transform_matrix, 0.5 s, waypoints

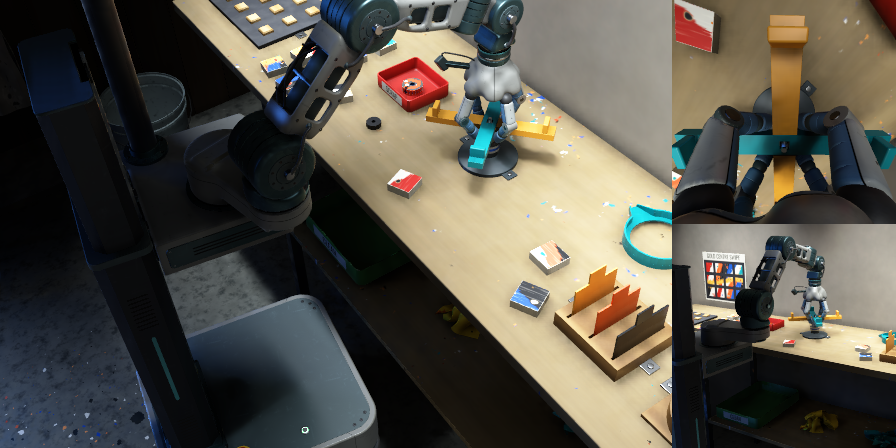R 573 -82 902, 0 0 -100, 100 7 0, 44, tips 0 -32 156, 32 0 157, 0 31 157, -31 0 157. Base. Camera -104 -1188 1961, 21 67 -71, 92 -38 -9
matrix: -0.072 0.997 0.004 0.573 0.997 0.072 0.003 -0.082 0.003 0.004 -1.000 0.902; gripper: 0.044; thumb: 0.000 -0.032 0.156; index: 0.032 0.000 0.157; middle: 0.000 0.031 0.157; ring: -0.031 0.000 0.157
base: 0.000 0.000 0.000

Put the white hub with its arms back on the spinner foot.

matrix: -0.072 0.997 0.005 0.574 0.997 0.072 0.004 -0.082 0.003 0.005 -1.000 0.900; gripper: 0.049; thumb: 0.000 -0.035 0.157; index: 0.036 0.000 0.157; middle: 0.000 0.035 0.157; ring: -0.034 0.000 0.157
